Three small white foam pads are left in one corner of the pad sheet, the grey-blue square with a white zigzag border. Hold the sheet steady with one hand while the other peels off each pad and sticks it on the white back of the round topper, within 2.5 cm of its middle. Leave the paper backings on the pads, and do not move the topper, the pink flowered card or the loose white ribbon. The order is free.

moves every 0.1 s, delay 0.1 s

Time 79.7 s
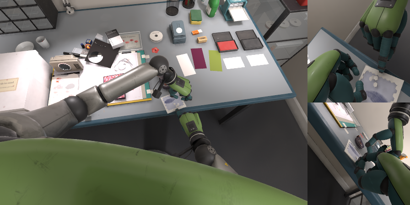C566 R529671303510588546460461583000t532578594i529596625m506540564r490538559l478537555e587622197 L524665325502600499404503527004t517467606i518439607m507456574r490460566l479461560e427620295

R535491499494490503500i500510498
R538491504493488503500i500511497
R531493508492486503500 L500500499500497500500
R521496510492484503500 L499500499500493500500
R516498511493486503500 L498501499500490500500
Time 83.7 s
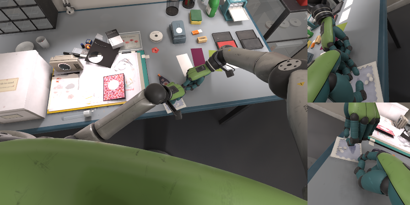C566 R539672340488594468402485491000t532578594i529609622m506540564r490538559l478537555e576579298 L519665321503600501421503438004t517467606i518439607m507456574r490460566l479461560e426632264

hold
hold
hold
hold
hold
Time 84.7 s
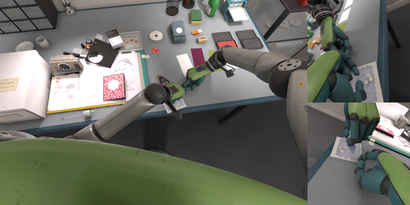C566 R539672340488594468402485491000t532578594i529609622m506540564r490538559l478537555e576579298 L519665321503600501421503438004t517467606i518439607m507456574r490460566l479461560e426632264

hold
hold
hold
hold
hold
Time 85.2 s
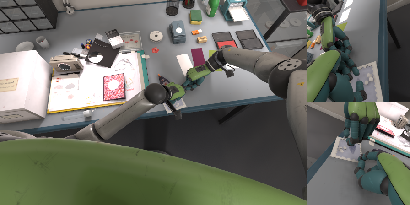C566 R539672340488594468402485491000t532578594i529609622m506540564r490538559l478537555e576579298 L519665321503600501421503438004t517467606i518439607m507456574r490460566l479461560e426632264

hold
hold
hold
hold
hold
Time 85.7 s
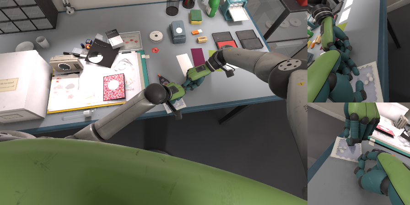C566 R539672340488594468402485491000t532578594i529609622m506540564r490538559l478537555e576579298 L519665321503600501421503438004t517467606i518439607m507456574r490460566l479461560e426632264

hold
hold
hold
hold
hold
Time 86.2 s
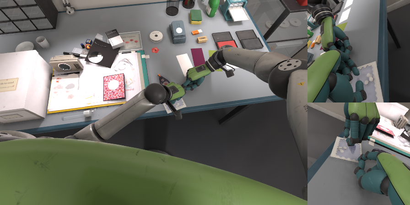C566 R539672340488594468402485491000t532578594i529609622m506540564r490538559l478537555e576579298 L519665321503600501421503438004t517467606i518439607m507456574r490460566l479461560e426632264

hold
hold
hold
hold
hold
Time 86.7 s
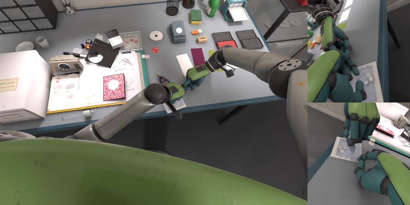C566 R539672340488594468402485491000t532578594i529609622m506540564r490538559l478537555e576579298 L519665321503600501421503438004t517467606i518439607m507456574r490460566l479461560e426632264

hold
hold
hold
hold
hold
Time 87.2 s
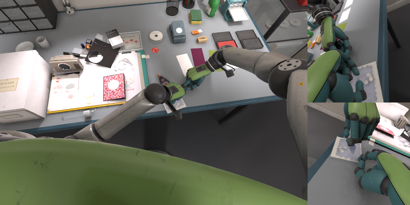C566 R539672340488594468402485491000t532578594i529609622m506540564r490538559l478537555e576579298 L519665321503600501421503438004t517467606i518439607m507456574r490460566l479461560e426632264

hold
hold
hold
hold
hold
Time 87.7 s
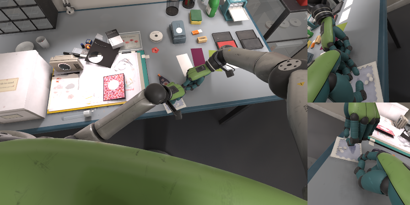C566 R539672340488594468402485491000t532578594i529609622m506540564r490538559l478537555e576579298 L519665321503600501421503438004t517467606i518439607m507456574r490460566l479461560e426632264

hold
hold
hold
hold
hold
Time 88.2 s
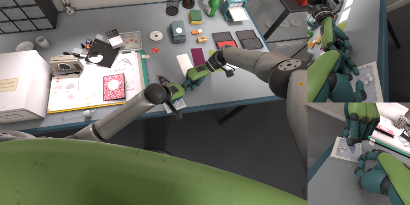C566 R539672340488594468402485491000t532578594i529609622m506540564r490538559l478537555e576579298 L519665321503600501421503438004t517467606i518439607m507456574r490460566l479461560e426632264

hold
hold
hold
hold
hold
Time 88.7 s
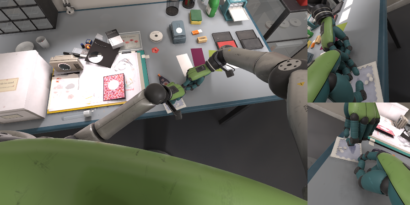C566 R539672340488594468402485491000t532578594i529609622m506540564r490538559l478537555e576579298 L519665321503600501421503438004t517467606i518439607m507456574r490460566l479461560e426632264

hold
hold
hold
R500501500
R500503500
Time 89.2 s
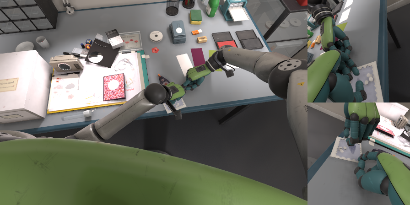C566 R539672340488594468402485491000t532578594i529609622m506540564r490538559l478537555e576579298 L519665321503600501421503438004t517467606i518439607m507456574r490460566l479461560e426632264

R500504500
R500504500e499508497
R500504500e500508496
R501504500e498507497
R500505500e497507498
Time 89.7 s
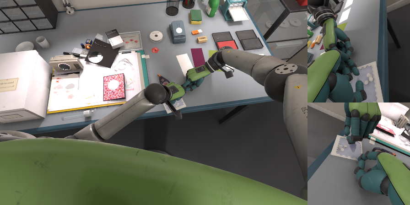C566 R539674340488594468402484491000t532578594i529611621m506540564r490538559l478537555e575582297 L519665322503600501421503438004t517467606i518439607m507456574r490460566l479461560e426632264

R500499500e501497501
hold
R500500500
hold
hold
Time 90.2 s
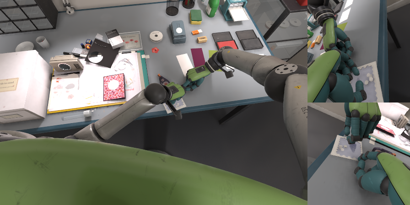C566 R539673340488594468402484491000t532578594i529610621m506540564r490538559l478537555e575582297 L519665321503600501421503438004t517467606i518439607m507456574r490460566l479461560e426632264

Ri499499500
hold
hold
R500501500
R500502500i500499501
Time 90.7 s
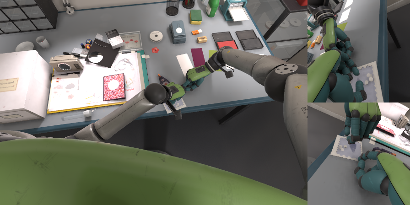C566 R539673340488594468402484491000t532578594i529610621m506540564r490538559l478537555e575582297 L519665321503600501421503438004t517467606i518439607m507456574r490460566l479461560e426632264

R500503500
R500504500
Ri499497501
hold
hold
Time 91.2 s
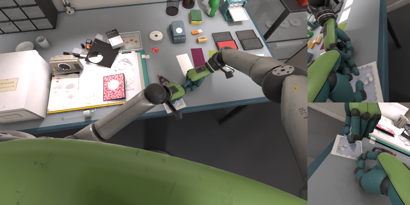C566 R539674340487594468402484491000t532578594i530611621m506540564r490538559l478537555e574583296 L519665322503600501421503438004t517467606i518439607m507456574r490460566l479461560e426632264

Ri498496501
R499504500
hold
R500504499i498496502
Ri498495502
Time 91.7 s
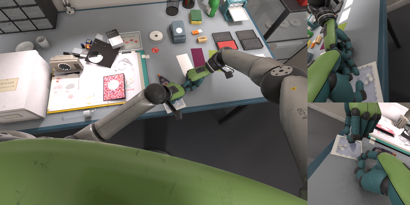C566 R539674340487594468402483491000t532578594i530611620m506540564r490538559l478537555e574584296 L519665322503600501421503438004t517467606i518439607m507456574r490460566l479461560e426632264

Ri497495502
R500505500
Ri497494503
Ri497494503
Ri497493503
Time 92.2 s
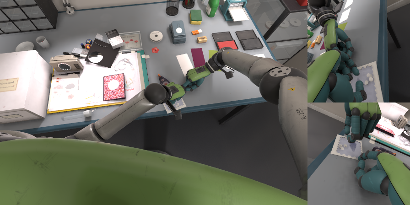C566 R540674340486594468402483491000t532578594i530612621m506540564r490538559l478537555e573584296 L519665322503600501421503438004t517467606i518439607m507456574r490460566l479461560e426632264

hold
hold
R499505499i497492503
hold
Ri496492503
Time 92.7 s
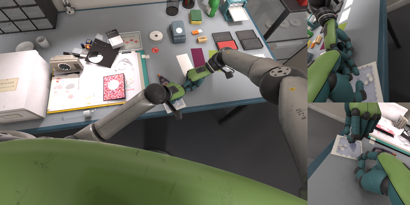C566 R539674340486594468402482491000t532578594i529611621m506540564r490538559l478537555e573584296 L519665322503600501421503438004t517467606i518439607m507456574r490460566l479461560e426632264

Ri496492503
hold
Ri496492503
hold
hold
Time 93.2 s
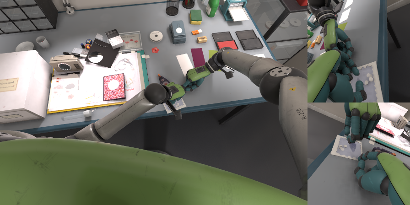C566 R539674340486594468402482491000t532578594i529611621m506540564r490538559l478537555e573584296 L519665322503600501421503438004t517467606i518439607m507456574r490460566l479461560e426632264

R500505500
Ri497492502
hold
Ri497491502 L500502500
L500506500
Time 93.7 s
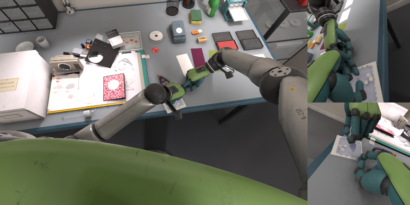C566 R539674340486594468402482491000t532578594i529610621m506540564r490538559l478537555e573584296 L519665322503600501421503438004t517467606i518439607m507456574r490460566l479461560e426632264

L500511500
Ri496490503 L500515500500501501500
L500514500
L500510501
Ri496490504 L500507500
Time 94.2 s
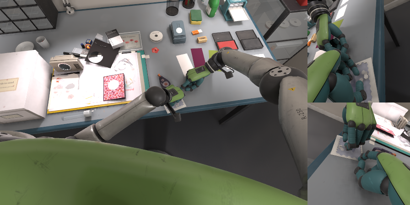C566 R539674340486594468402482491000t532578594i529610621m506540564r490538559l478537555e573584296 L519671321502600501421502439004t517467606i518439607m507456574r490460566l479461560e426632264

L500506500
L500504500
Ri496491503
hold
hold
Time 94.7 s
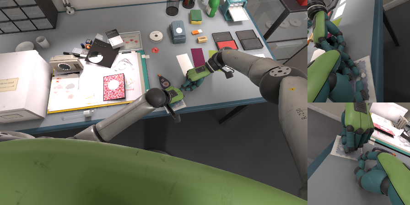C566 R539674340486594468402482491000t532578594i529610622m506540564r490538559l478537555e573584296 L519673321502600501421502439004t517467606i518439607m507456574r490460566l479461560e426633263

hold
hold
hold
hold
Ri496492503
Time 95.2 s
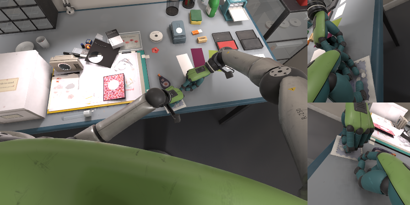C566 R539674340486594468402482491000t532578594i529610621m506540564r490538559l478537555e573584296 L519673321502600501421502439004t517467606i518439607m507456574r490460566l479461560e426633263

hold
hold
hold
hold
hold
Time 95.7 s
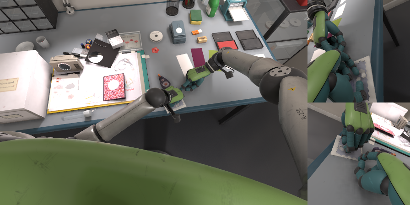C566 R539674340486594468402482491000t532578594i529610622m506540564r490538559l478537555e573584296 L519673321502600501421502439004t517467606i518439607m507456574r490460566l479461560e426633263

hold
Ri497492502
hold
Ri497491502
hold
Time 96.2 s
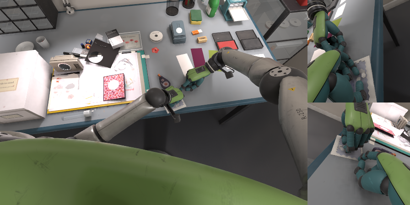C566 R539674340486594468402482491000t532578594i529610621m506540564r490538559l478537555e573584296 L519673321502600501421502439004t517467606i518439607m507456574r490460566l479461560e426633263

hold
Ri496491503
R501504500i496490503
hold
R501505500i497490504
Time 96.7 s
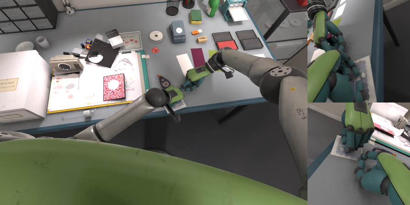C566 R539674340486594468402482491000t532578594i529609621m506540564r490538559l478537555e573584296 L519673321502600501421502439004t517467606i518439607m507456574r490460566l479461560e426633263

Ri497492504
Ri497491504
hold
Ri497492503
hold
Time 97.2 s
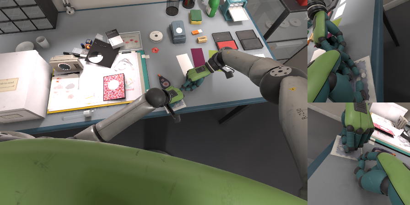C566 R539674340486594468402482491000t532578594i529610622m506540564r490538559l478537555e573584296 L519673321502600501421502439004t517467606i518439607m507456574r490460566l479461560e426633263

Ri496493502
hold
hold
Ri497491502
hold
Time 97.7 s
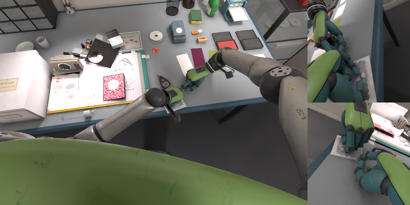C566 R539674340486594468402482491000t532578594i529610621m506540564r490538559l478537555e573584296 L519673321502600501421502439004t517467606i518439607m507456574r490460566l479461560e426633263

hold
hold
Ri496490503
hold
hold
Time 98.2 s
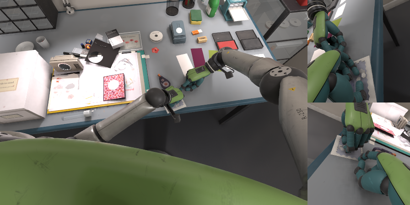C566 R539674340486594468402482491000t532578594i529610621m506540564r490538559l478537555e573584296 L519673321502600501421502439004t517467606i518439607m507456574r490460566l479461560e426633263

hold
hold
Ri497490504
Ri497489504
Ri497490504
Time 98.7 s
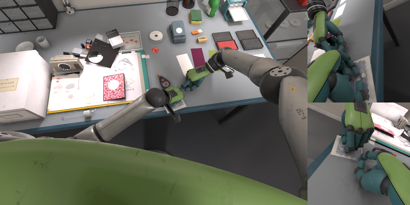C566 R539674340486594468402482491000t532578594i529610621m506540564r490538559l478537555e573584296 L519673321502600501421502439004t517467606i518439607m507456574r490460566l479461560e426633263

hold
hold
Ri496491503
R501505499
Ri496492502
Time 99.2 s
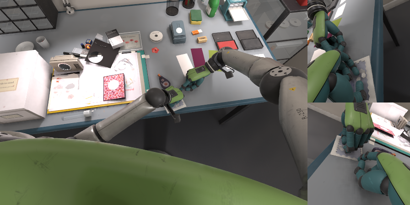C566 R539674340486594468402482491000t532578594i529610622m506540564r490538559l478537555e573584296 L519673321502600501421502439004t517467606i518439607m507456574r490460566l479461560e426633263

Ri497492502
Ri497491502
hold
hold
hold
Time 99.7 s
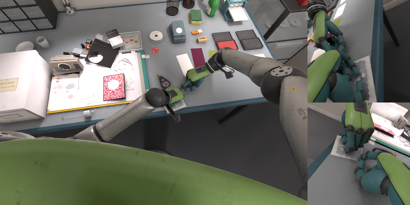C566 R539674340486594468402482491000t532578594i528609621m506540564r490538559l478537555e574584296 L519673321502600501421502439004t517467606i518439607m507456574r490460566l479461560e426633263

hold
hold
Ri498491503
hold
L500501501
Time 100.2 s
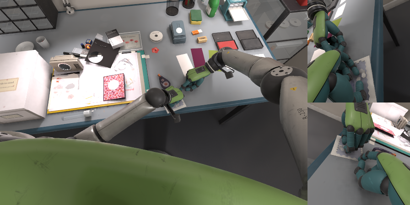C566 R539674340486594468402482491000t532578594i529609621m506540564r490538559l478537555e574584296 L519673321502600501421502439004t517467606i518439607m507456574r490460566l479461560e426633263

hold
L500501501
Ri497491504
Lt500501501
Li500500501
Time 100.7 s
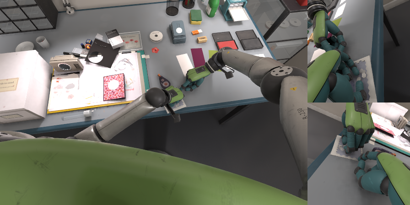C566 R539674340486594468402483491000t532578594i529610622m506540564r490538559l478537555e574584296 L519674322502600501421502439004t517467606i518439607m507456574r490460566l479461560e426632263

Ri497492503
Lt500498501i500502501
Ri497493502 Lt500495500i500505500
hold
Li501505500
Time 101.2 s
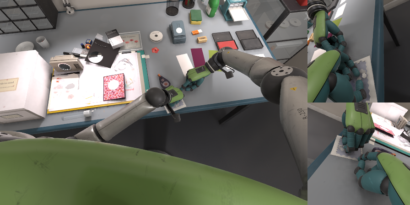C566 R539674340486594468402482491000t532578594i529610622m506540564r490538559l478537555e574584296 L519673322502600502421502439000t517464606i518442608m507456574r490460566l479461560e426632263

R500505500i497492502 Lt500503500i500501500
L500501500t500501499i500502499m500500499r500500498l500500499
Ri497491502 L500501500500500500500m500500497r500500497l500500498
Lt500499499i500502499
Lm500500497r500499498l500500498
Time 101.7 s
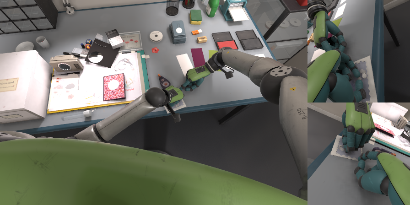C566 R539674340486594468402482491000t532578594i529609621m506540564r490538559l478537555e573584296 L519673322502600502421502439000t517465606i519444607m507456572r490460564l479461558e426632263

Ri497491503 Ll500499498
Ri497490503 Lt500498500r500500499
hold
Li500502500
Ri497491504
